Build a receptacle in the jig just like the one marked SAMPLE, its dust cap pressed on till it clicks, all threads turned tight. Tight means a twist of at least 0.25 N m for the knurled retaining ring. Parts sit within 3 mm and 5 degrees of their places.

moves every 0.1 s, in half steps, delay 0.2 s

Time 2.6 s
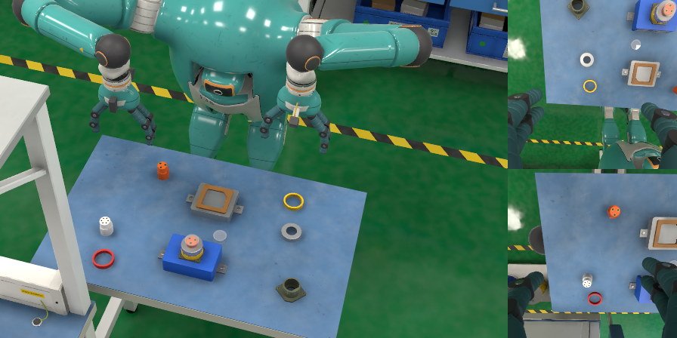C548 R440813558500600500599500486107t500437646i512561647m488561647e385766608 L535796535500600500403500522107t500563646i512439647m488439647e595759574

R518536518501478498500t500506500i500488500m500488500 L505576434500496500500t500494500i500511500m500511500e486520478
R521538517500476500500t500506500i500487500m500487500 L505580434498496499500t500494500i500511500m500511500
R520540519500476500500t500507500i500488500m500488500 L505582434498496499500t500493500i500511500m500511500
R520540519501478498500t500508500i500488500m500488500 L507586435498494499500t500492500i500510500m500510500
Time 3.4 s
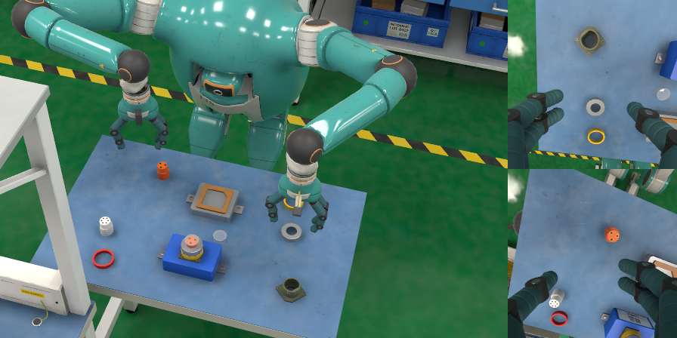C548 R448829565500600500598500519066t500453646i512536647m488536647e384771605 L537829507500600500401500516071t500547646i512460647m488460647e588770563

R518540518500478500500t500503500i500499500m500499500 L505564440t500491499i500511499m500511499
R520538519501478498500t500506499i500493499m500493499 L505558449498498499500t500497499i500502499m500502499
R520536519501478498500t500503500i500498500m500498500 L503546466t500487499i500506499m500506499
R518532518500478500500t500505500i500499500m500499500 L501534480498498499500t500501500i500494500m500494500
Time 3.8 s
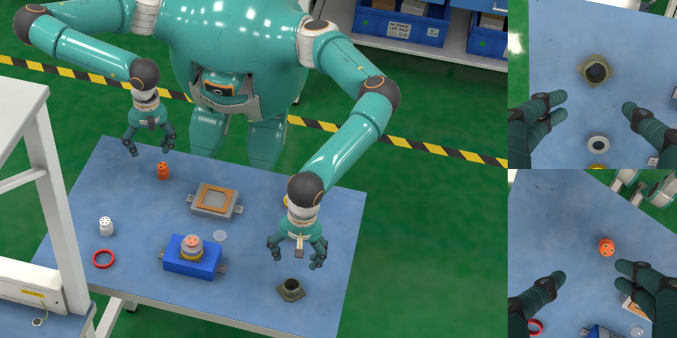C548 R453839569500600500593500536055t500461646i512533647m488533647e385775602 L538845493500600501401500513057t500540645i512466647m488466647e580779556

R517530515500480500500i500499500m500499500 L501518489
R515526514500482500500t500512498i500492499m500492499
R511520510500488500500t500502500i500501500m500501500
R506514505500492500500
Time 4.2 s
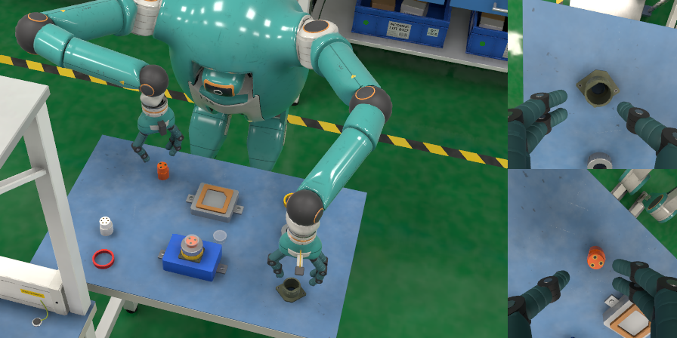C548 R457846573500600500585500552044t500467645i512529646m488529646e387779599 L539851489500600500401500512059t500539645i512462646m488462646e576784553

R504508502
hold
hold
hold
